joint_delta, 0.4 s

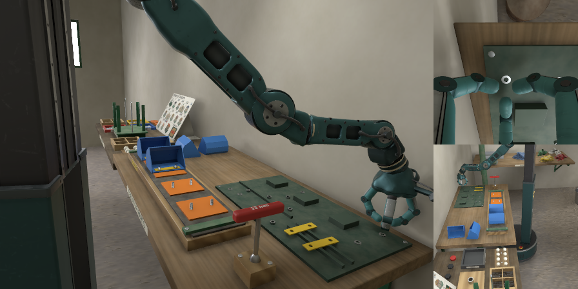R joints 2 41 46 -10 -48 -164, 656 -34 885, 0 0 -100, -97 24 0, 21, tips 0 -19 137, 16 9 136, -16 9 136. Torso joints 768. Base. Camera 107 -558 1242, 20 95 -26, 98 -19 4

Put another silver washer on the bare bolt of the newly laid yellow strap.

R498498498497507503501t500500500i500500500m500500500 B500500500
